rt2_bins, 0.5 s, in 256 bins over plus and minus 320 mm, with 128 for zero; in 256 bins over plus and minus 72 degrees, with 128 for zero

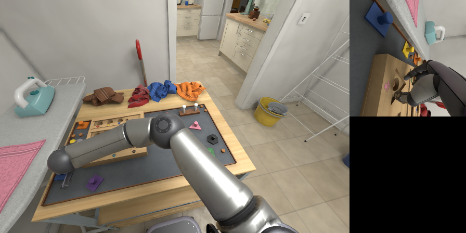R 464 264 908, 36 -31 -88, 70 71 3, 18, tips 13 18 104, 13 61 106, 6 36 61, -8 34 54. Base. Head -12 47. Camera 129 -17 1400, 67 -15 -73, -21 -98 0

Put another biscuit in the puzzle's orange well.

0 128 124 134 128 128 129 194 128 128 128 128 128 128 128 128 128 128 128 128 128 128 128 128 128
